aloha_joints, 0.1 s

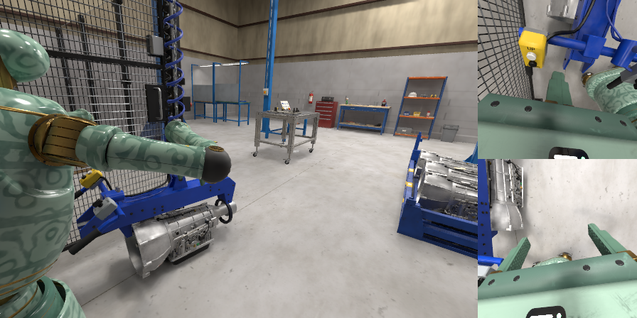R joints 79 68 -62 127 103 -110 101, 504 -311 819, 29 -5 -96, -19 -98 -1, 105. L joints 100 54 -84 83 120 -109 33, 602 362 803, 1 1 -100, -52 -86 -1, 0. Torso joints 163. Base. Camera -218 -740 1160, 91 29 -29, 31 -95 3
[1.745, 0.940, -1.458, 1.456, 2.090, -1.898, 0.576, 0.00, 1.386, 1.184, -1.078, 2.211, 1.799, -1.918, 1.764, 0.96, 0.163, 0.000, 0.000, 0.000]

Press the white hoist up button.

[1.721, 0.938, -1.447, 1.374, 2.064, -1.887, 0.503, 0.00, 1.386, 1.183, -1.078, 2.210, 1.799, -1.919, 1.765, 0.96, 0.163, 0.000, 0.000, 0.000]
